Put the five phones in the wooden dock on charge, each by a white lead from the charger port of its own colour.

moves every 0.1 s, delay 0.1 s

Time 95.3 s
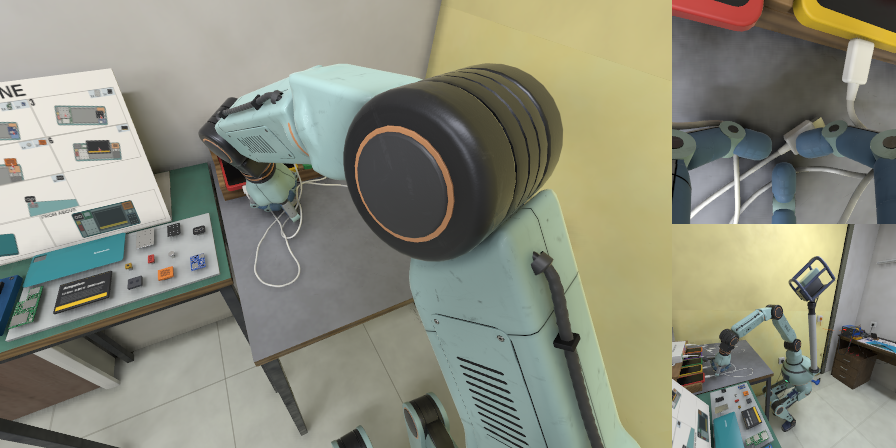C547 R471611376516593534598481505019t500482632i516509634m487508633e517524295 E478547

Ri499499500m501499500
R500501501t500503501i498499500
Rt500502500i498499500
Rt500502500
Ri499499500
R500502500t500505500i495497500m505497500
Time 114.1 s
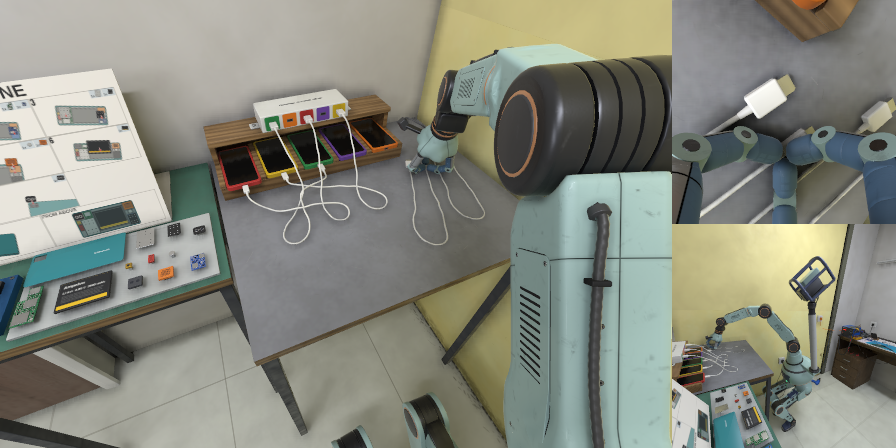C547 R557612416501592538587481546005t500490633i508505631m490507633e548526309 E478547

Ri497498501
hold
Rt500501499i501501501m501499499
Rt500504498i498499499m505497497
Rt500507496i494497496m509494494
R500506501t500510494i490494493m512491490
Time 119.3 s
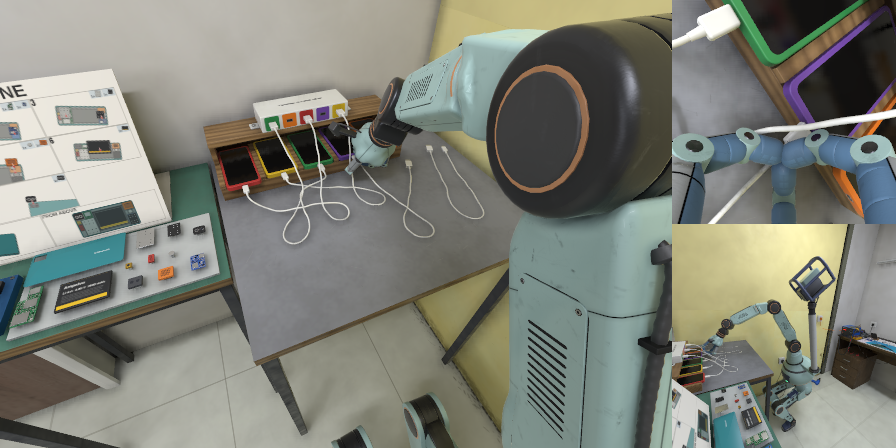C547 R512602409475580554565472571000t500491633i505503631m491504632e539517296 E478547

R497500507
R499501502
R501501497
R502500497
R501500498t500510493i491494493m512494491
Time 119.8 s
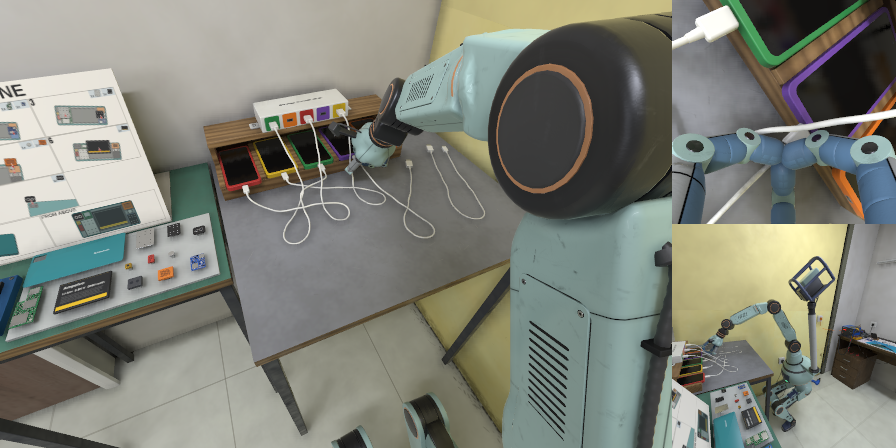C547 R513602408475580555565472571000t500492633i505504631m492504633e539516294 E478547

Rt500508495i493495495m510495493
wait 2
Rt500504496i497497497m506497495
Rt500497498i504501499m500500498
Rt500492499i509504501m495503499
Rt500491500i509504502m494504500
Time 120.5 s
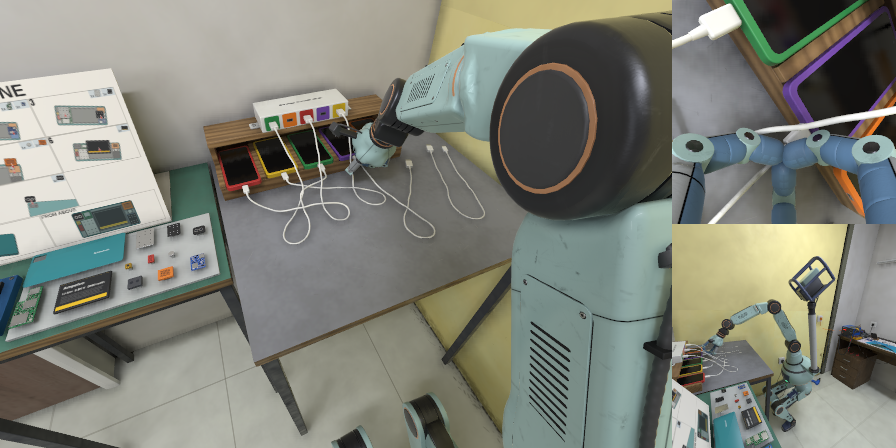C547 R513602407475580555565472571004t500490632i507505631m491505632e539516294 E478547

hold
Rm497502501
hold
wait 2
R502492497t500501500
R505484495500501500500
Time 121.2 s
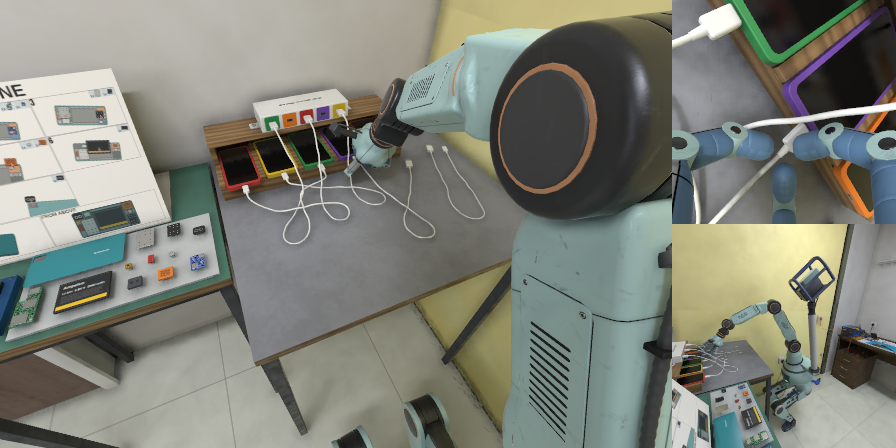C547 R513602407475580555565472571017t500483633i514508633m486508632e539516293 E478547

R516480498496506500500
R528481503492512499500
R539488507490517498500
R545494510489520498500
R546503512489521497500
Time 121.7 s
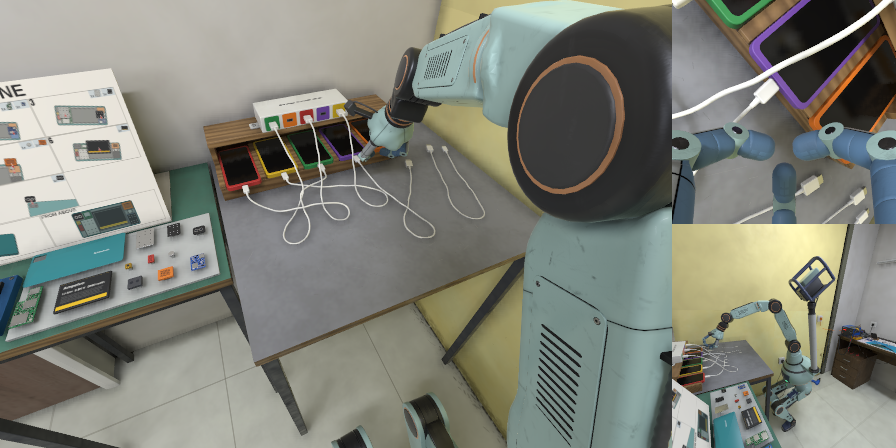C547 R527593408487587548578478559016t500484633i514508633m486508632e542516295 E478547

R541510511490520496500
R532511509493516497500
R522509506496511498500
R511505502
R503501501500501499500
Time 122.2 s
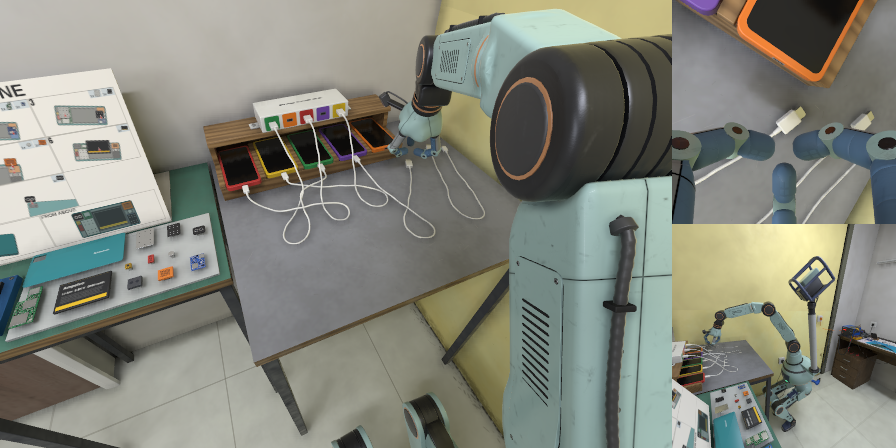C547 R546598412503593537591482537016t500484633i514508633m486508632e544522303 E478547

R500500500
hold
R500502500
R501509502500498500500
R501518505500496500500
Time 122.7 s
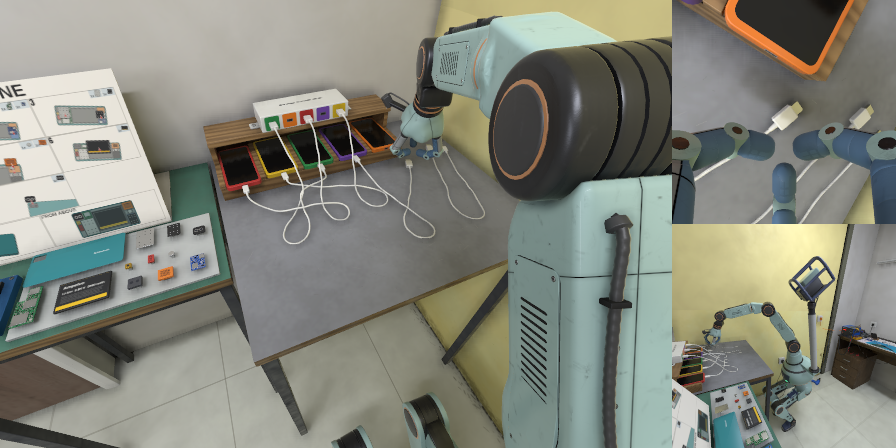C547 R546598413504593537591481538016t500484633i514508633m486508632e544523304 E478547

R502524506500495500500
R502526505500495500500
R501521503500497500500
R500514501
R500507500
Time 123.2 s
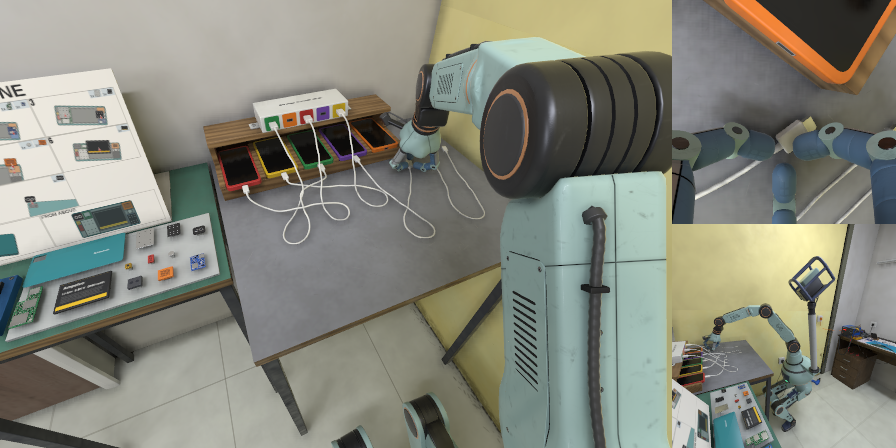C547 R547610415501593537588481544016t500484633i514508633m486508632e544526308 E478547

hold
hold
R500502500t500505500i496497500m504497500
R501503500
R501505500t500505500i496498500m504497500
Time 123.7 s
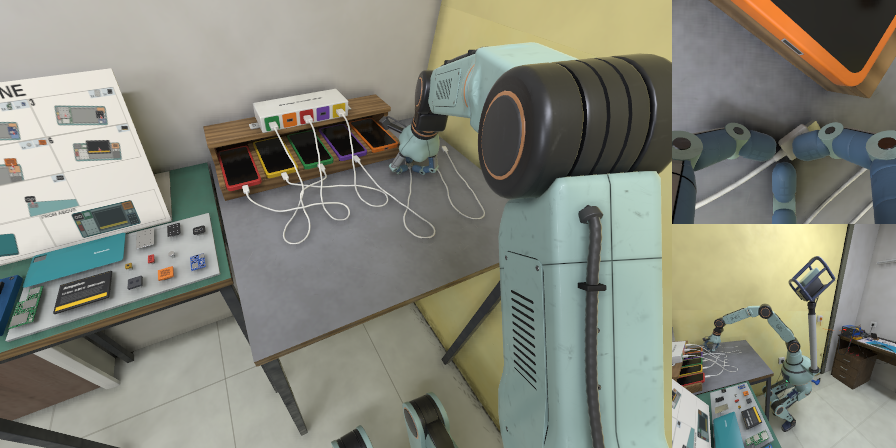C547 R547611415501593538588481544011t500487633i513507633m488507633e544526308 E478547

R500506500t500504500i495498500m505498500
R500507500t500499500m500500499
R500508500t500499499m500500499
Ri497498501
R500508500
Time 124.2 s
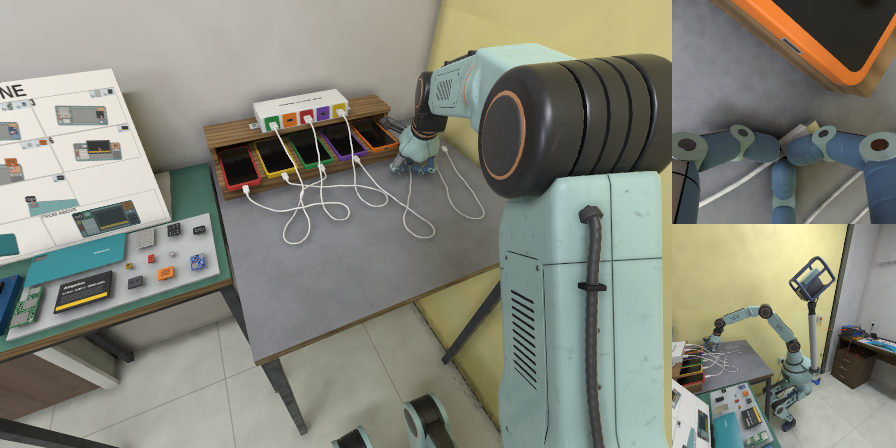C547 R547611415501592538588481544007t500487632i508504629m488507632e544526309 E478547

hold
Rt500501500i501501502m501499499
Rt500503499i499500501m504498498
Rt500503498i499500500m505497497
Rt500506497i495497498m508495495
R500507499t500509494i491495495m512492491
Rm512491490
Rt500507495i492495496m510494492
R500503500t500507496
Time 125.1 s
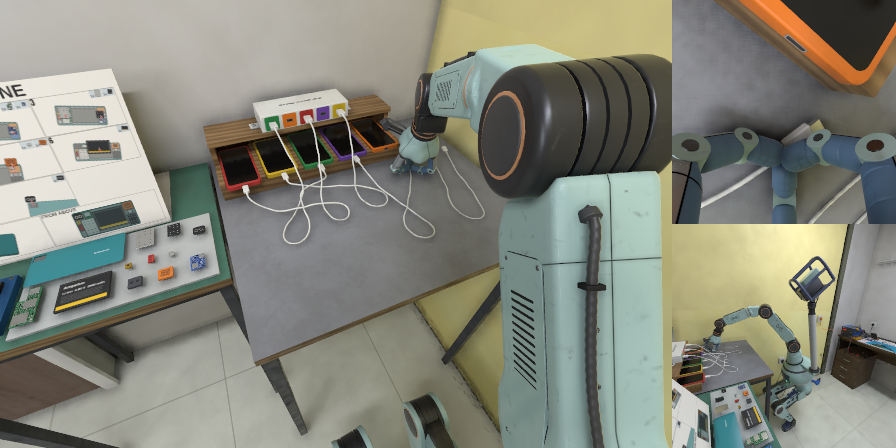C547 R547612415501593538588481544001t500491630i506503627m492505630e544526309 E478547

R500499500
R500495500
R500491500t500506496i493496497m509494493
R500487500t500505497i495497498m508495495
R500483500
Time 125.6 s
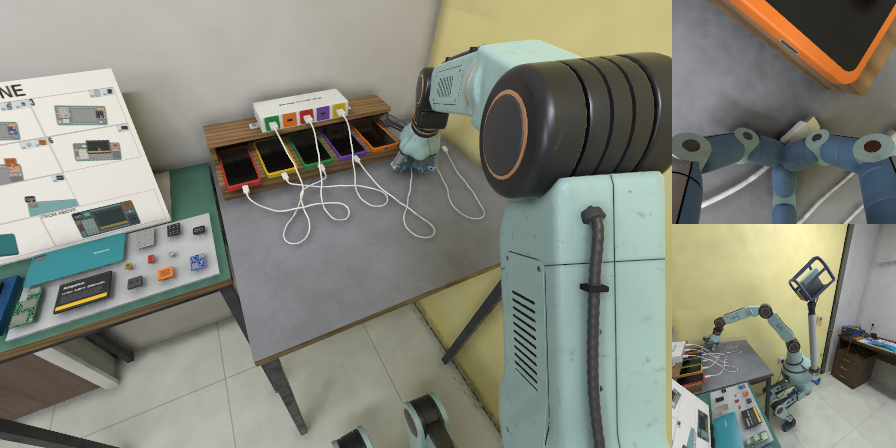C547 R547608415501593537588481544000t500491631i505503629m492505631e544525308 E478547

R500486500i494497497
R500493500t500506497m508495494
hold
Rt500507496
Rm509495493
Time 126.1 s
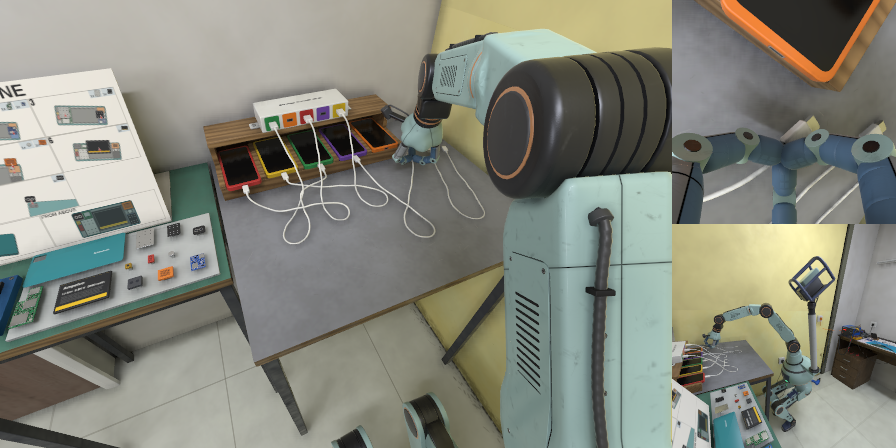C547 R547605415501593537588481544000t500491632i505503630m492505632e544525307 E478547

R498493500500499500500
R494482499501498500500i493496496m509494493
R488467499501497500500
R482454498501495500500
R471453498502493501500
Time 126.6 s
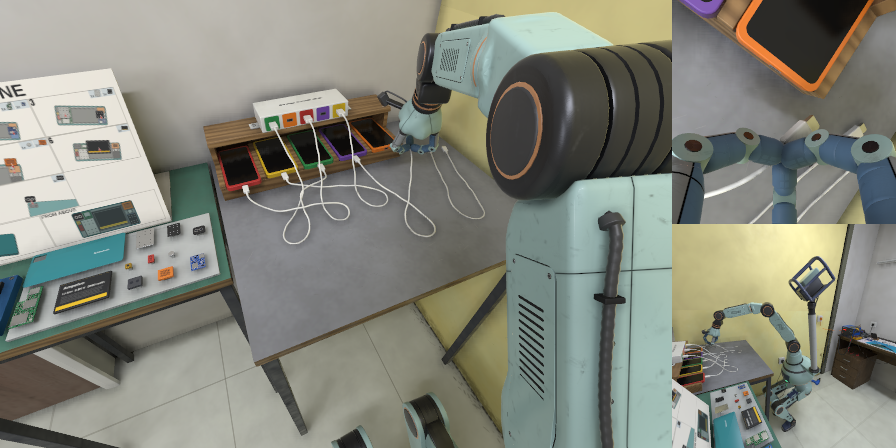C547 R542591414499592539585480548000t500491632i505503630m492505632e543522303 E478547

R460460497503491501500
R451469496504488501500t500507495
R445480495505486501500
R442487495506486501500
R441491496507486501500
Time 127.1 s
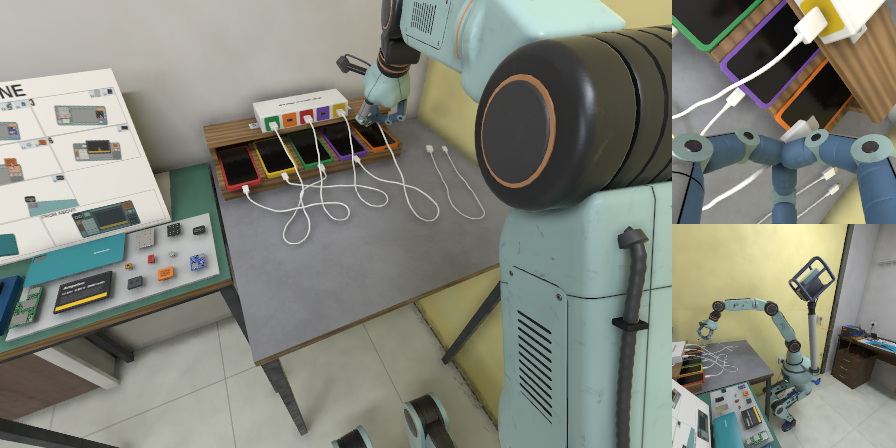C547 R514575412489589545573476564000t500491632i505503630m492505632e538519298 E478547

R449499500506488501500t500508495i492496495m510494492
R462508506504492501500t500507495i493496495
R476514512502496501500t500508494i492495494m511493491
R488516513501498501500t500507495i493496495m510494492
R495512510
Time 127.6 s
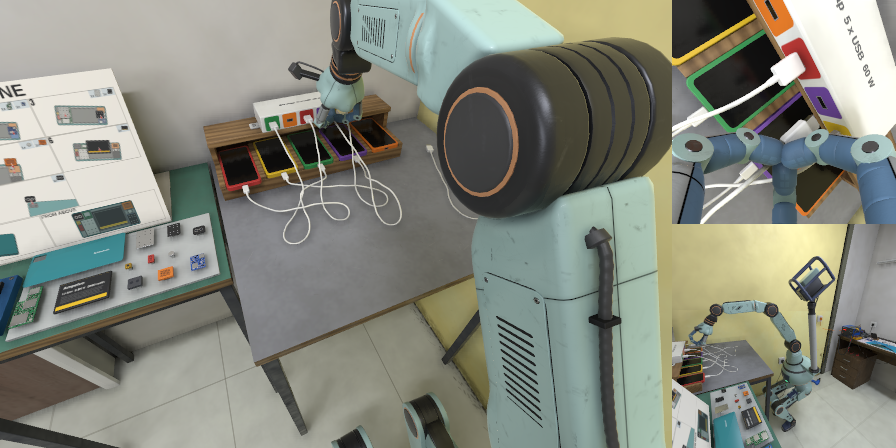C547 R495580416482585549564473572000t500492633i505503630m492505633e533523302 E478547

hold
hold
hold
hold
hold
R499500502500501500500
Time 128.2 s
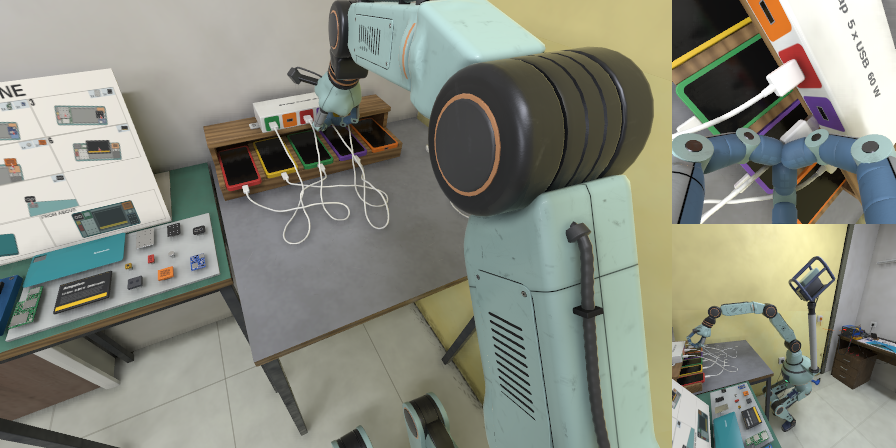C547 R495581417481585549564473572000t500492633i505503630m492505633e532523303 E478547

R498501504500502500500
R498501505
R498500505
R498500504
R498500504
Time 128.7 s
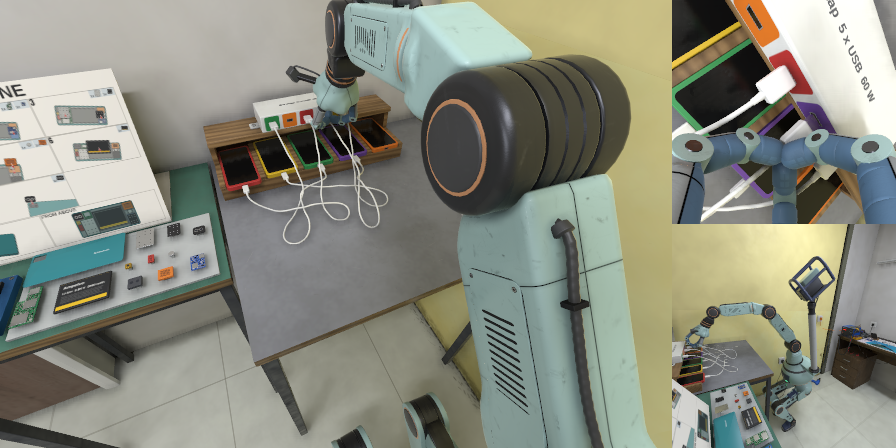C547 R494581419482585549565473571000t500492633i505503630m492505633e531526305 E478547

R498499505
R498500505t500508494i492495494m511493491
R498501504t500509493i490494493m512493490
R500501500t500511493i489494492m513492489
hold
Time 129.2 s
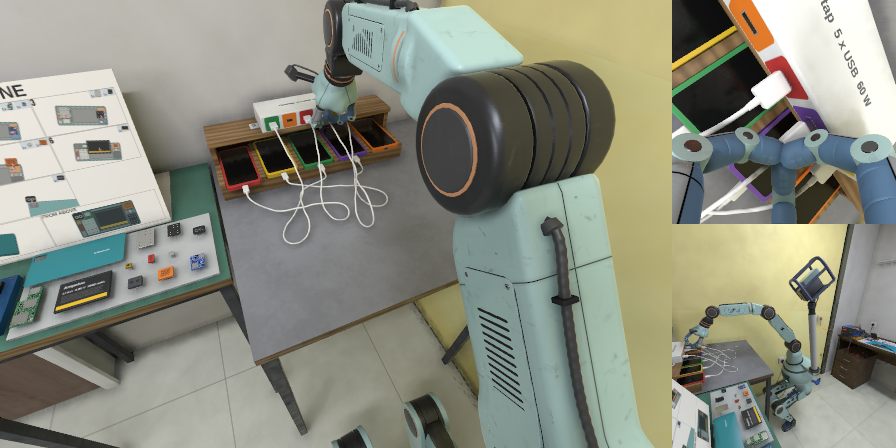C547 R494581420482585549565473571000t500491633i505503630m492504633e531526306 E478547

hold
hold
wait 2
R499501505502500500500
R497501508503500501500
R496500511504500502500
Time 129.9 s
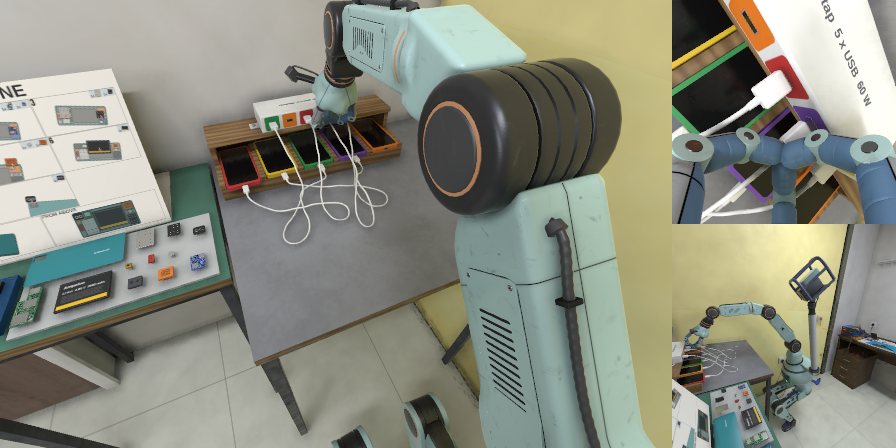C547 R493581421482584551565472570000t500491633i505503631m492504633e531526306 E478547

R496501513504500502500
R495502514503500501500
R494501514
R493501514
R494501513
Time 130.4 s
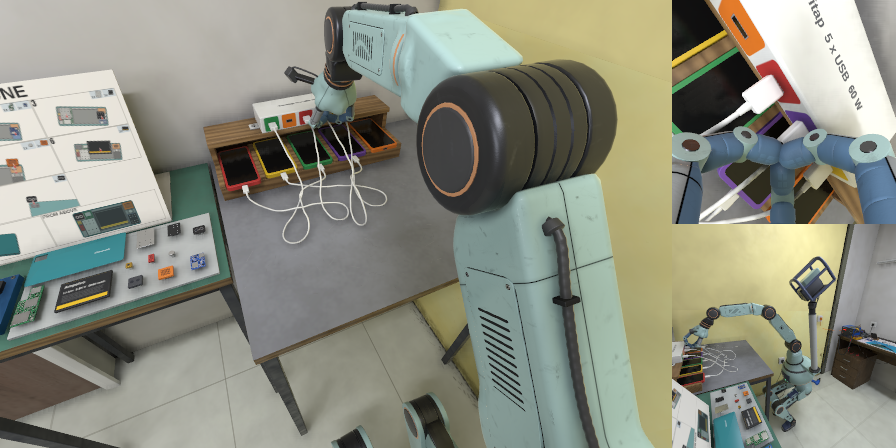C546 R493581423480582553565470570000t500490632i505502630m492503632e531527307 E478547

R497501506
R500501499
R500501498
R500501499500501500500
Rt500510493i490494492m513493490
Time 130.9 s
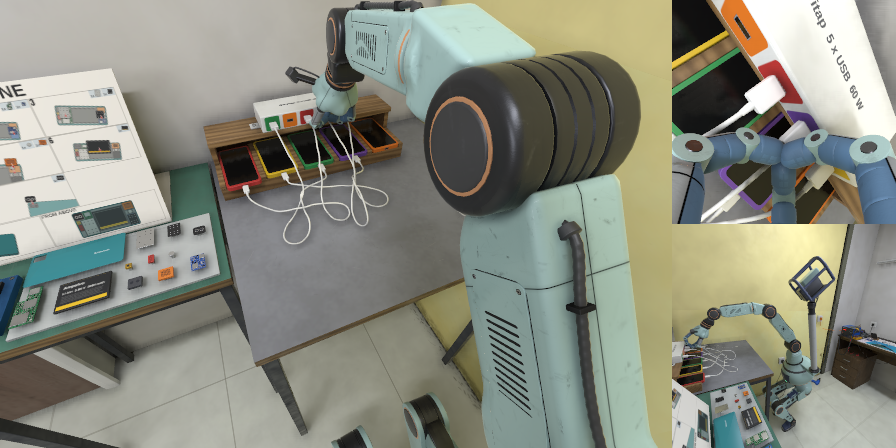C547 R493581421480581555566470569000t500492633i505503631m492505633e532524304 E478547

Rt500508494i493495494m511494492
hold
Ri492495494
Rt500506495i494496495m509495493
Rt500500497i501500498m502498496
Rt500494499i507504501m496502499
R500500500t500492500i509505502m493504500
hold
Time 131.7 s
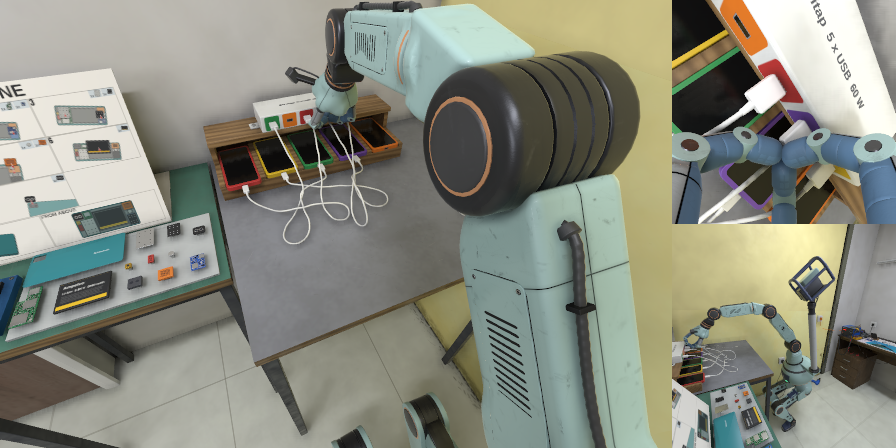C547 R493581421480581555566470569008t500487632i510505631m490506632e532524304 E478547

hold
hold
hold
hold
R502491497
R507483495
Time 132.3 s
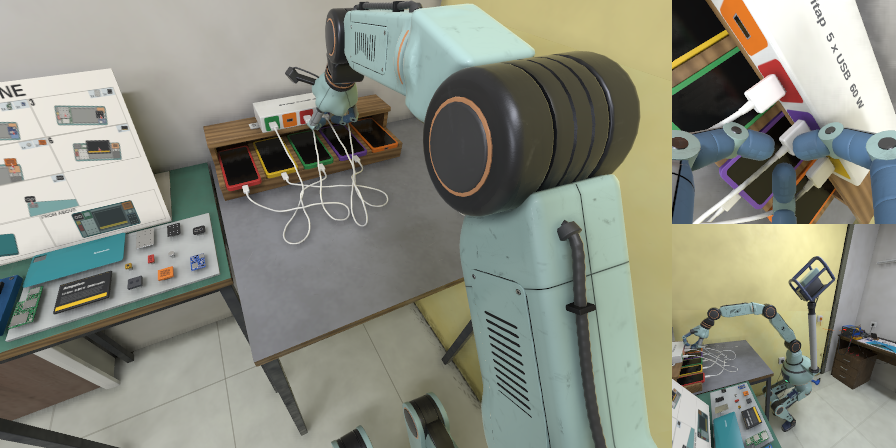C547 R494579420480582554566470569017t500483633i514508633m485509633e532524303 E478547

R523483497498503500500
R539491502495506500500
R551496506494507500500
R554499508494507499500
R557501508494508499500
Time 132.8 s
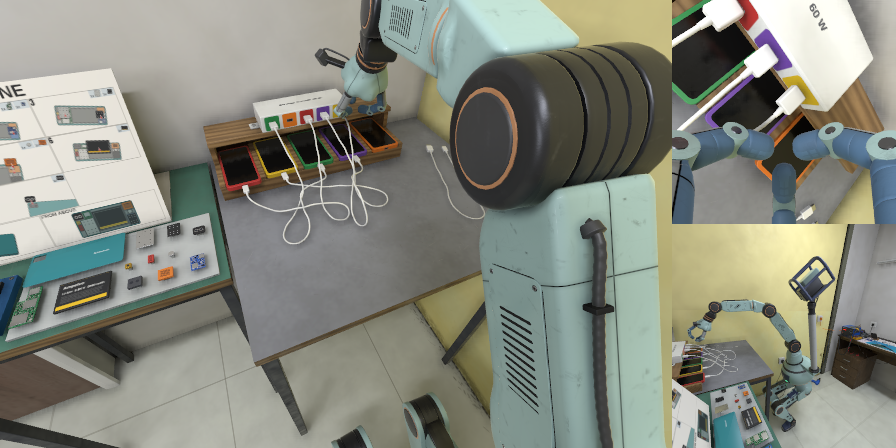C547 R515574422486586550572475564017t500483633i514508633m485509633e538524304 E478547

R556503508494508499500
R555507508495508499500
R554512509495508498500
R551520508495508498500
R548527507496507499500
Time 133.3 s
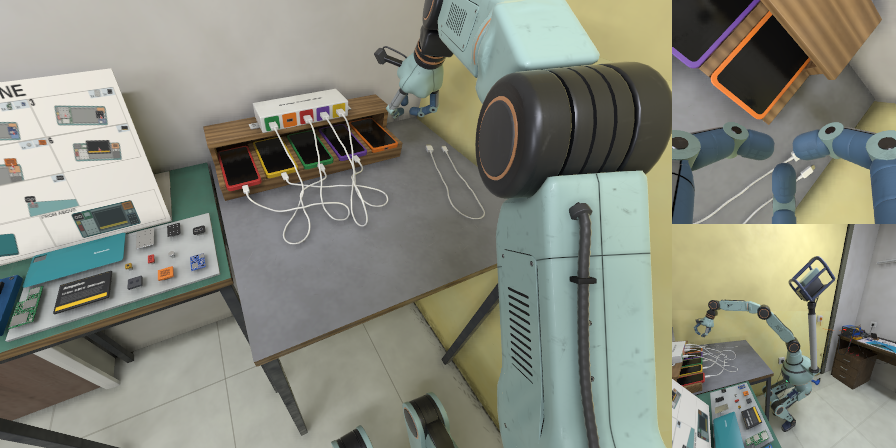C547 R545580426494591542581480555017t500483633i514508633m485509633e547530312 E478547

R543533506496506499500
R535536505497506498500
R527532504498505498500
R518522503499503499500
R510511501
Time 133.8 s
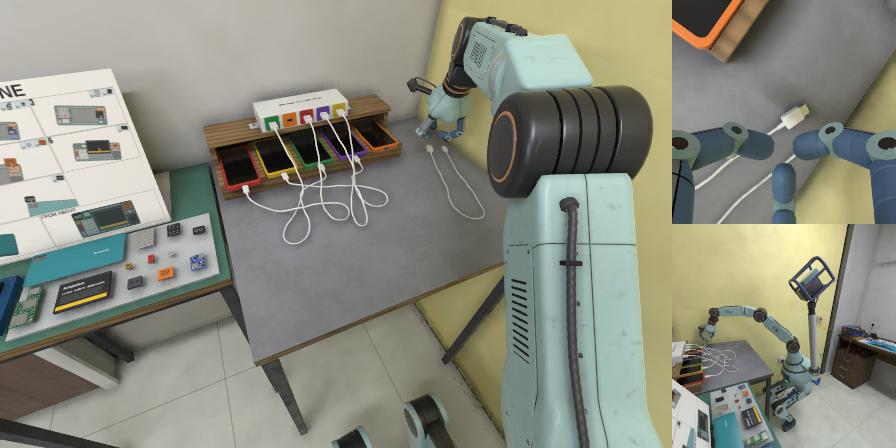C547 R563597428499593538585481548017t500483633i514508633m485509633e553536318 E478547

hold
hold
hold
R500509505
R500518509499500500500
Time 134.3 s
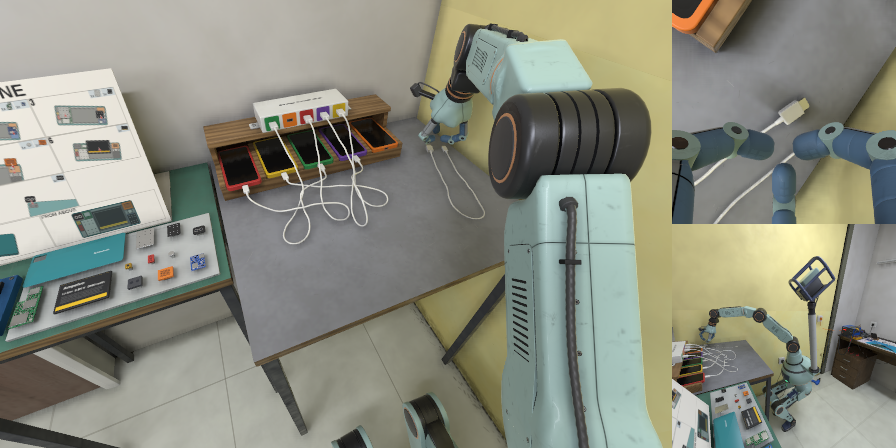C547 R564599429500593538586481548017t500483633i514508633m485509633e553537319 E478547

R500524511
R501526511
R501522507
R500515502
R500508500
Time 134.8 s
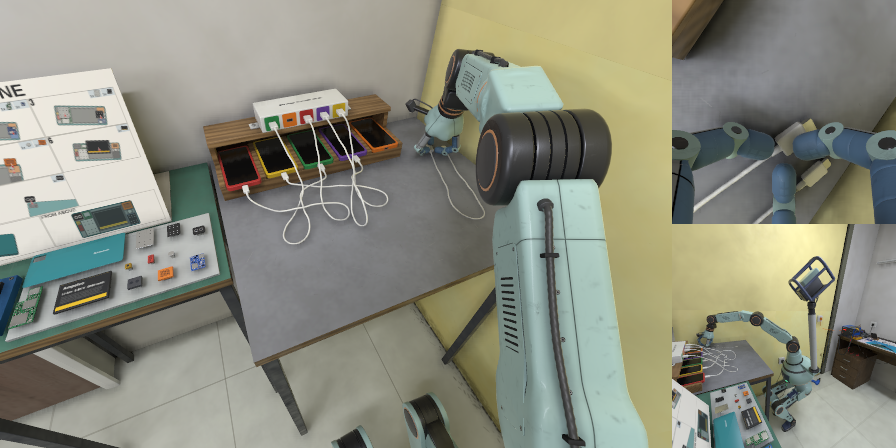C547 R564611433500593537586481548017t500483633i514508633m485509633e554544324 E478547

hold
hold
R500502500t500506500i496498500m505497500
R500503500
R500504500
R500506499i496498500m501499499
